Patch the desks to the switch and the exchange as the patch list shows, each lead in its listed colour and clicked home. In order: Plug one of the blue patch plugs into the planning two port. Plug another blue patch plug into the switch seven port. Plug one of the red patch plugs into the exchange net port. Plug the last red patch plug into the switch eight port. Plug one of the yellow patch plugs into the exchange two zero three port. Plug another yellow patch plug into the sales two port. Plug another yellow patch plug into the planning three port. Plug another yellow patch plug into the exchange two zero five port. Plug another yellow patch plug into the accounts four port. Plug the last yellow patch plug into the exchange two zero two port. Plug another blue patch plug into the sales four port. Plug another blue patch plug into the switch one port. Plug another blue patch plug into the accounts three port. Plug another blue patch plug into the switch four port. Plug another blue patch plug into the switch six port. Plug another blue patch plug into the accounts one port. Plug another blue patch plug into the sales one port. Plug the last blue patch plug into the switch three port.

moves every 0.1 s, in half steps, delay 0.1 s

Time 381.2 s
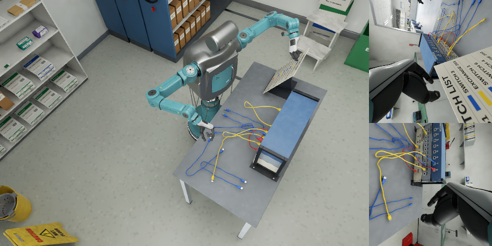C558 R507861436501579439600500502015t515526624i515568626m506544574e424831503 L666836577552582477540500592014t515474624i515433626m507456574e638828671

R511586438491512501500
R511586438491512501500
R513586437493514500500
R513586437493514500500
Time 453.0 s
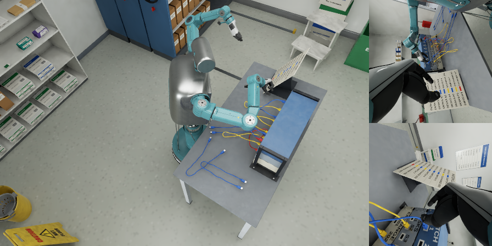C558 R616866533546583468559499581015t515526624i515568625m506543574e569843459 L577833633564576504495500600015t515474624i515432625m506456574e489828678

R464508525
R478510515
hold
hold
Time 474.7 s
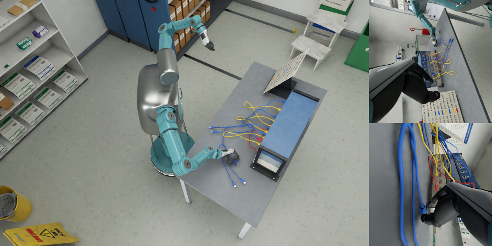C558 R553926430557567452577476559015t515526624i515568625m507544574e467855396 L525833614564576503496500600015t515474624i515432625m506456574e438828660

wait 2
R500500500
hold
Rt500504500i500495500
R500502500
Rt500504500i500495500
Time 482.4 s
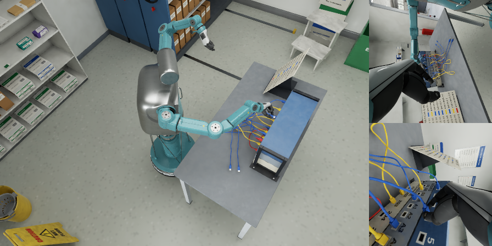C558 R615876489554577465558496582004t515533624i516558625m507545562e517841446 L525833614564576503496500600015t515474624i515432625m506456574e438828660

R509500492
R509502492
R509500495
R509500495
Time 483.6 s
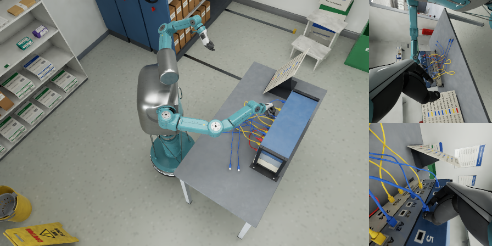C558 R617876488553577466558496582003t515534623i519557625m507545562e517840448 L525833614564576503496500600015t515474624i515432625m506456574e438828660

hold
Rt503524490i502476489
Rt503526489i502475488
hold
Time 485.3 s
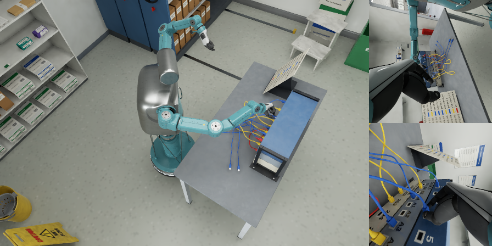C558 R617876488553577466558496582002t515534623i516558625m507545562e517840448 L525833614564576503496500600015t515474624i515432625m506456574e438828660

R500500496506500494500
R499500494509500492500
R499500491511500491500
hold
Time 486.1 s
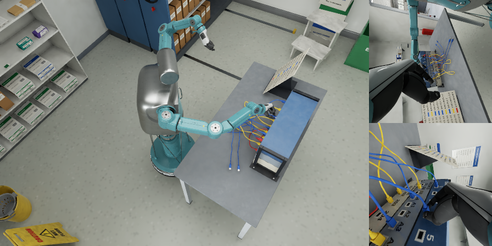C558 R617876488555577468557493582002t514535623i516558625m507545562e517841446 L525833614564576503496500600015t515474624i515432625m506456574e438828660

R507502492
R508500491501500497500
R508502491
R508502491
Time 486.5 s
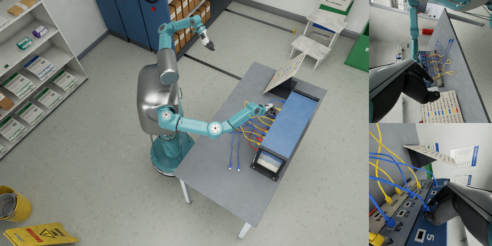C558 R618876487556577469557491581002t515534623i517558625m507545562e516842446 L525833614564576503496500600015t515474624i515432625m506456574e438828660

hold
hold
hold
hold
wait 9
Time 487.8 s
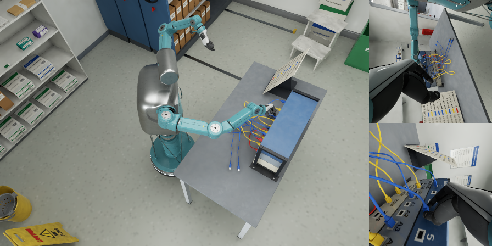C558 R618876487556577469557491582002t515535623i517558625m507545562e516842446 L525833614564576503496500600015t515474624i515432625m506456574e438828660

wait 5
R512502489500502500500
R517502486500504500500t505527488i505472486
R521502484t504528488
R521502481
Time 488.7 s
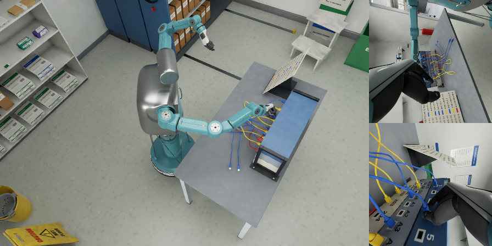C558 R619876487555577469558491581002t516534623i517557625m507545562e517841448 L524833614565576503496500600015t515474624i515432625m506456574e438828660

R521502476i505472485
R519504477499500498500
R520504479499502498500
R521502481499506498500
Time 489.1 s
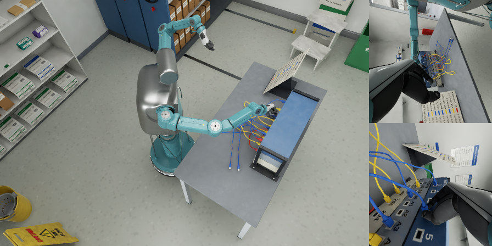C558 R620876487555577469558491581003t519534623i517557625m507545562e517841449 L524833614565576503496500600015t515474624i515432625m506456574e438828660

hold
R519506480501502497500
R518506478
hold
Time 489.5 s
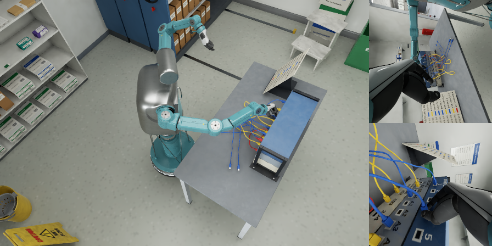C558 R620876486555578469559491580003t520533624i517556624m507545562e517841449 L524833614565576503496500600015t515474624i515432625m506456574e438828660

R518506478498502497500
hold
hold
R507506484t499523491i503479490
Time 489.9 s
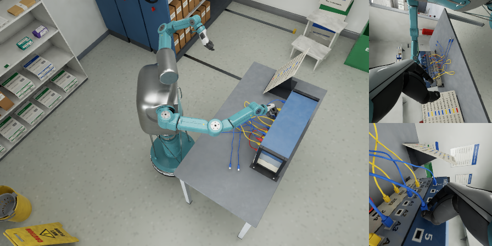C558 R620876486555577469558491581003t520533624i517556624m507545562e517841449 L524833614565576503496500600015t515474624i515432625m506456574e438828660

R498504489t500508498i501493498
R498504489t501499500i499500500
R498504492t500498500i499500500
R487506498t500497500i499500499
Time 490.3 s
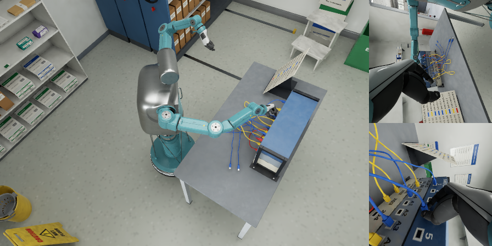C558 R619876486556577468559490580005t520533624i517559625m507545562e517841447 L525833614564576503496500600015t515474624i515432625m506456574e438828660

R476508507t500498500i500499499
R472506511
R475504512
R485502506i501496499
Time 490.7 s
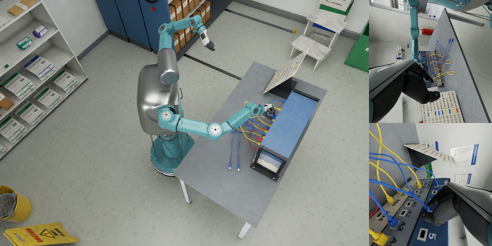C558 R615877488556577468559490580008t520531624i516562625m507545562e515843443 L525833614564576503496500600015t515474624i515432625m506456574e438828660

Ri501495498
Ri501495498
Ri501495498
hold
Rt495500501i498503501m499498512
Rt495503501i498505501
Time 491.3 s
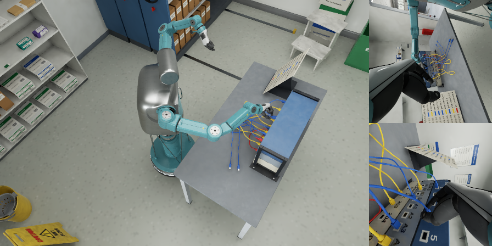C558 R614877488556577468559491580007t520530624i517559624m507545562e515843442 L525833614564576503496500600015t515474624i515432625m506456574e438828660

hold
Rt498505500
Rt500506500i500501500
Rt500506500i500501500
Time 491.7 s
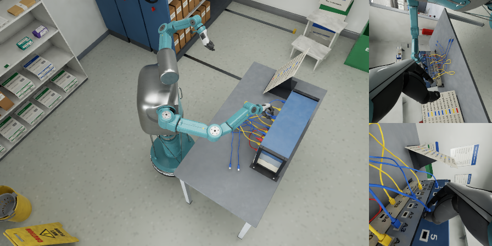C558 R614877488556577468559491580005t515534625i515564625m506543574e515843442 L525833614564576503496500600015t515474624i515432625m506456574e438828660

Rt500505500
Rt500502499
Rt501507497i501493498m500500499
Rt501513495i501487497m500500497
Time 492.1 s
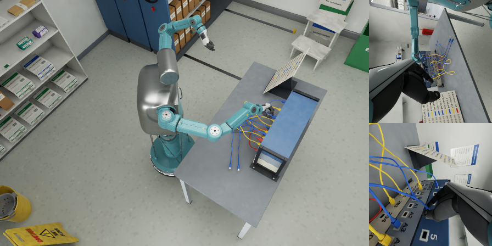C558 R614877488556577468559491580002t515538625i516565625m506543574e515843442 L525833614564576503496500600015t515474624i515432625m506456574e438828660

Rt501508497i501492498
Rm500500497
R500500500t500507497i501494498m500500497
Ri501493498m500500497
Rt500508497m500500497
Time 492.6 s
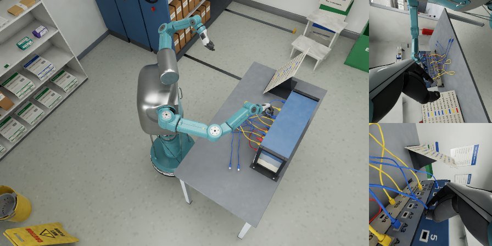C558 R614877488556577468559491580000t516540623i516561624m506543569e515843442 L525833614564576503496500600015t515474624i515432625m506456574e438828660

R503500498m500500497
R509500495t501509498i501493498m500500497
R511500491t501510497i501492498m500500497
R513500490500500500500t500512496i501490497m500500497
R514500488t499513495i501488496m500501498
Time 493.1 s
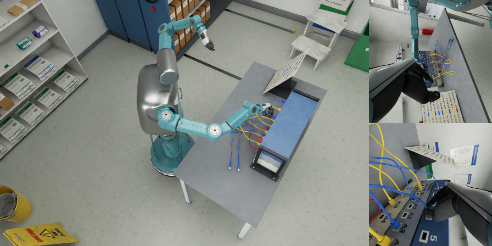C558 R614877488556577469559490580000t517541623i517561625m506543565e516843443 L524833614564576503496500600015t515474624i515432625m506456574e438828660

R516502484t499515494i501486495m500501498
R518502483t499517493i502484494
R517502481t500516493m500501499
Rt500516493
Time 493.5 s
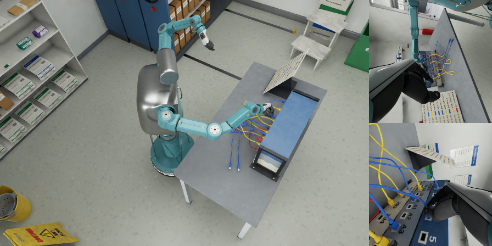C558 R615876489556577469558490581000t518542623i517558624m506544563e516843444 L524833614565576503496500600015t515474624i515432625m506456574e438828660

hold
hold
R505504485t499514494i501488495m500500501
R500504488t498503498i500495499m500499505
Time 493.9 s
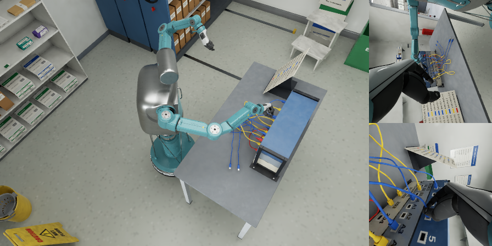C558 R615876488556577469558490581000t519543623i518559624m506545563e516843443 L524833614564576503496500600015t515474624i515432625m506456574e438828660

R499504491t497491501i499503501m500501507
R502504492497502499500t497487502i499505502m500499510
R508504491490502499500t497486502i498506502e501490506
R514506488485502497500t498492501i498507501m500499504
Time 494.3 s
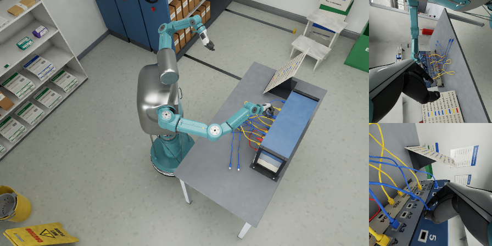C558 R615877488556576467558492581005t516532624i517561625m506544572e516842443 L525833614564576503496500600015t515474624i515432625m506456574e438828660

R519508485481502495500t499497500i497506501m500500502
R521508481481502495500i497507501
R519508480486502496500i496508502
Ri497504501
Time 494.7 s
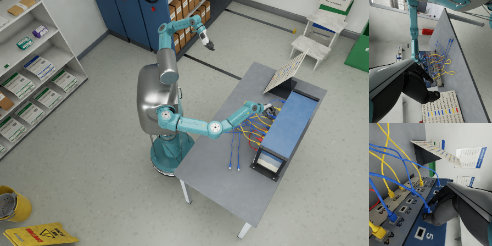C558 R618878486558570459558500581011t515529624i515567626m506544574e517841446 L525833614564577503496500600015t515474624i515432625m506456574e438828660

Ri499500500
Ri500497499
Ri501496499
hold
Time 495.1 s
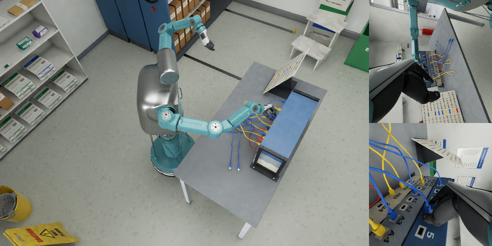C558 R618878486558570458558500581011t515529624i515566626m506544574e517841447 L525833614564576503496500600015t515474624i515432625m506456574e438828660

R499500498
R497500499
Ri500498499
hold
Ri500497499
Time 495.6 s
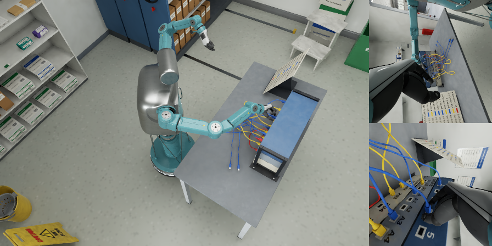C558 R618878486558570458558500581011t515529624i515566625m506544574e517841446 L525833614564576503496500600015t515474624i515432625m506456574e438828660

hold
Rt500505500i500499500
Ri501500500
Ri501500500
Rt500505500i500499500
Rt500504500i499499500
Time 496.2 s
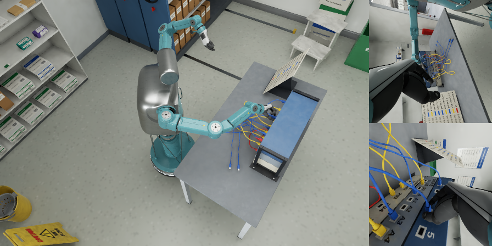C558 R617878486558570458558500581007t515533624i516566626m506544574e517841446 L525833614564576503496500600015t515474624i515432625m506456574e438828660

Rt500504500
Rt500504500
Rt500504500
Rt500504500
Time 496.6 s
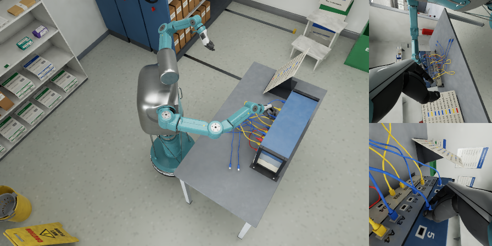C558 R617878486558570458558500581002t515538625i515566626m506544574e517841446 L525833614564576503496500600015t515474624i515432625m506456574e438828660

Rt500505498i501492498
Rt502516493i503481494m500500497
Rt503527487i505470488
R500500500t504529485i506468486m500500497
Ri505469486m500500497
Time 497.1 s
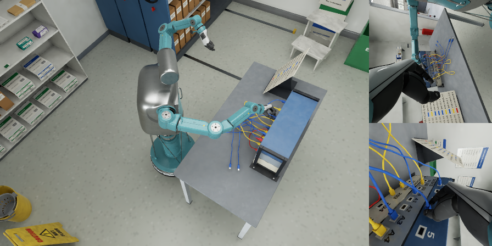C558 R618877485558570458558500581000t516540624i518564625m506544572e517841446 L525833614564576503496500600015t515474624i515432625m506456574e438828660

Rm500500497
Rm500500497
Rm500500497
hold
Rm500500497
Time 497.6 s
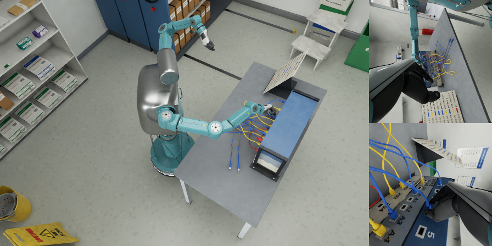C558 R618878486558570458558500581000t515541624i516564625m506544566e517841446 L525833614564576503496500600015t515474624i515432625m506456574e438828660

hold
Rm500500497
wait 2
R503500498m500501498
R508500493
R513500490
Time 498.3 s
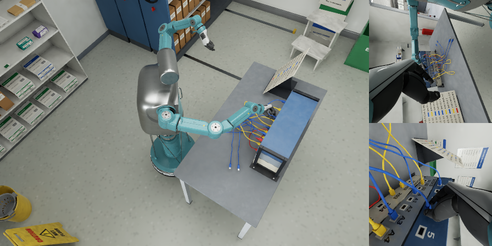C558 R618878486558570458558500581000t516540624i516564625m506545563e517841447 L525833614564576503496500600015t515474624i515432625m506456574e438828660

R515500487
R515502482498496501500
R511502480499494498500
R511500480499498498500
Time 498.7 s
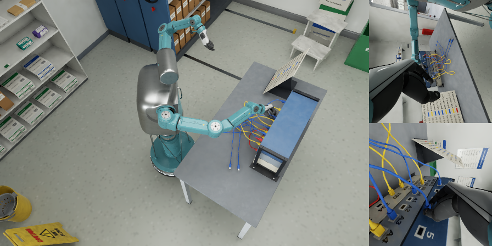C558 R619877485559570460556500583000t518541624i516564625m506545562e517841447 L524833614564576503496500600015t515474624i515432625m506456574e438828660

R513500483499504498500
R516500488498510501500
R518502492497516499500
R517504490499512498500
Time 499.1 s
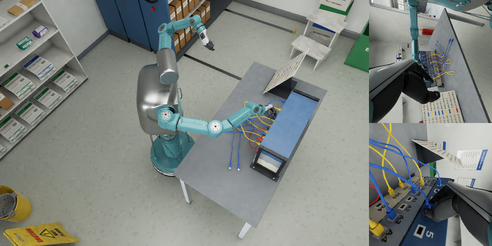C558 R619877485557571459558500581000t519540624i516563625m506545562e517841449 L524833614565576503496500600015t515474624i515432625m506456574e438828660

R514506488499504498500
R513506483499498498500
R512504481499496498500
hold
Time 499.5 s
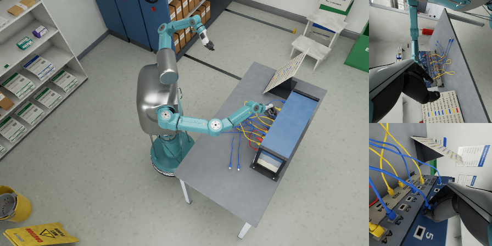C558 R619877486557570458559500581000t518539624i516562625m506545562e517841449 L524833614565576503496500600015t515474624i515432625m506456574e438828660

hold
hold
R505502485t500516494i502485495
R498502489t500499500i500499500
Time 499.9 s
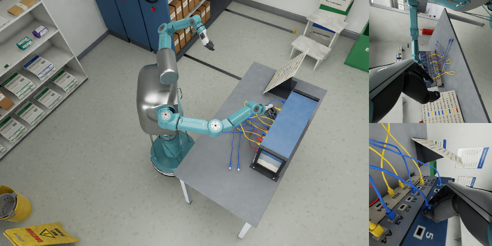C558 R619877486558570459558500582000t518539624i516562625m506545562e517841448 L524833614564576503496500600015t515474624i515432625m506456574e438828660

Ri500501500
Rt500498500i500501500
R500502493t500498500i500500499
R498498497500500500500t500497500i500500499
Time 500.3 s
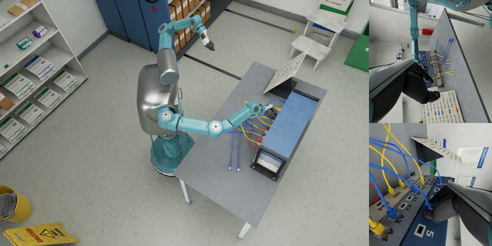C558 R619877485558570458558500581004t518537624i516566625m506545562e517841447 L525833614564576503496500600015t515474624i515432625m506456574e438828660

R490474503t499490500i500504499m500499504
R479446512t498491500i499505500m500498507
R469424518i499505500m500499508
R464418521t498496500i499501501m500499507e495458480
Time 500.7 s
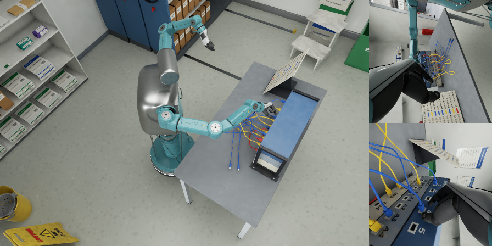C558 R615868487558570458558500581015t517528624i516571625m506543568e516837444 L525833614564576503496500600015t515474624i515432625m506456574e438828660

R460410518i500498500m500500505e496450481
R453404518i500496500
R448402514501504502500i500496500
R445404509501508502500m500500501
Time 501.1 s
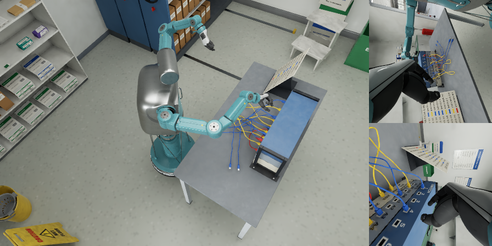C558 R605848490558570458559500581015t516526624i515569625m507543573e515827440 L525833614564576503496500600015t515474624i515432625m506456574e438828660

R437410499501514502500
R430420487502520503500
R425444465502526503500
R424472444502532503500e478476457
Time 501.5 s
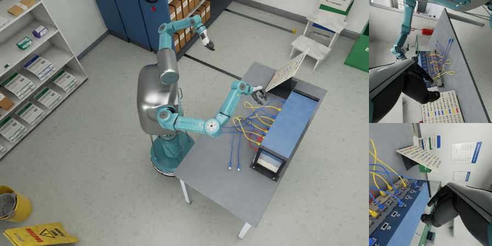C558 R590831487551571451569500572014t516526624i515567625m507543574e513819436 L525833614564576503496500600015t515474624i515432625m506456574e438828660

R429502428503534505500e475492448
R435524422505536504500e474506446
R442540418505536504500e471514445 Le497496499
R446550418505536504500
